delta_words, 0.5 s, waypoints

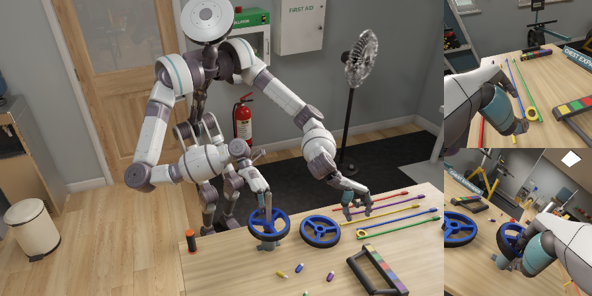R 88 874 900, 8 95 -29, 30 -30 -91, 9, tips 19 38 153, 27 67 154, 5 67 154. L 466 935 900, 10 91 -40, -97 1 -24, 38, tips 22 -18 153, 21 -98 154, 8 -54 93. Base. Camera 1774, -4 54 84, 100 8 0

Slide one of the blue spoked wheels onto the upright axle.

R down 3 tipaway 0 close 9t502518495i501488495m500495497 L right 3 down 5 near 6 open 1t500500500i500500500m500500501 B500500500
